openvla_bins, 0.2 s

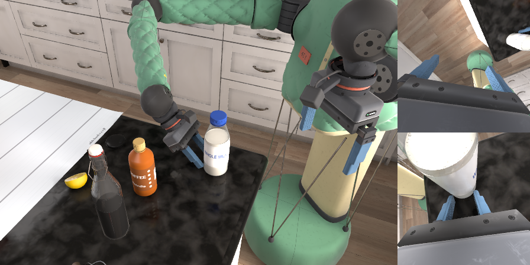R 12 72 964, 60 75 27, -43 59 -68, 44. L 224 20 591, 0 76 65, -38 -60 70, 110. Camera 705, 1 -76 -65

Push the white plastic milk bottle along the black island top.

134 130 125 128 128 128 103 128 128 128 128 128 128 255
